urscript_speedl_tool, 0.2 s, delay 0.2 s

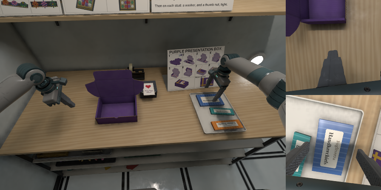R 457 689 610, -2 100 0, -11 0 99, 112. L -381 590 436, 14 98 17, 21 13 -97, 0. Base. Camera 1576, 0 76 65, 100 0 0

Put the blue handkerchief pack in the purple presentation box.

speedl(in_tool([0.000, 0.000, 0.000, 0.00, 0.00, 0.00]), a=5) # right
rq_move(32) # right
speedl(in_tool([0.000, 0.000, 0.000, 0.00, 0.00, 0.00]), a=5) # left
rq_move(255) # left
set_base([0.000, 0.000, 0.00])
